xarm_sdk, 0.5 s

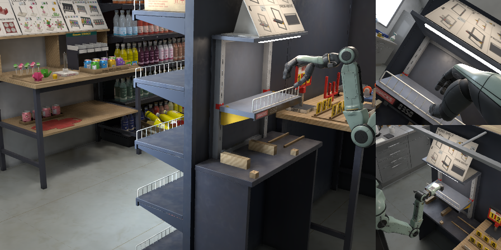R 204 561 370, 2 54 -84, 17 83 53, 40, tips 19 27 149, 27 86 150, 5 86 150, -16 86 145. Base. Camera -1874 183 755, 88 37 -28, 39 -92 1
arm.set_servo_cartesian([203.8, 560.9, 370.5, 147.6, -4.5, 170.9])
arm.set_gripper_position(293)
arm.move_thumb(19.1, 26.9, 148.9)
arm.move_index(27.4, 85.8, 150.1)
arm.move_middle(5.0, 85.6, 149.5)
arm.move_ring(-16.3, 86.2, 145.3)
base.move(0.0, 0.0, 0.0)

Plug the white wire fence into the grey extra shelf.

finish()
